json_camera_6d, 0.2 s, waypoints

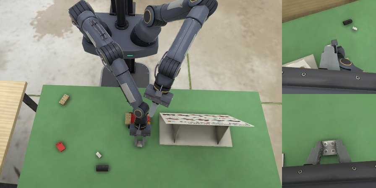R -8 277 1181, -4 88 48, -100 -4 -1, 31. L 45 85 918, -28 82 49, -90 -41 16, 0. Base. Camera 1214, 3 -44 -90
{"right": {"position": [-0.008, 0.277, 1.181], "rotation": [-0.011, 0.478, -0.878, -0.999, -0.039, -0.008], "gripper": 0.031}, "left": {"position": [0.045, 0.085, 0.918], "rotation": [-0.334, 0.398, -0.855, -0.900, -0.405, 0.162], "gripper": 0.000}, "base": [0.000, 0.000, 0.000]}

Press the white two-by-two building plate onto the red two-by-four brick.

{"right": {"position": [-0.009, 0.261, 1.168], "rotation": [0.076, 0.480, -0.874, -0.997, 0.055, -0.056], "gripper": 0.001}, "left": {"position": [0.045, 0.085, 0.918], "rotation": [-0.334, 0.397, -0.855, -0.900, -0.405, 0.163], "gripper": 0.000}, "base": [0.000, 0.000, 0.000]}
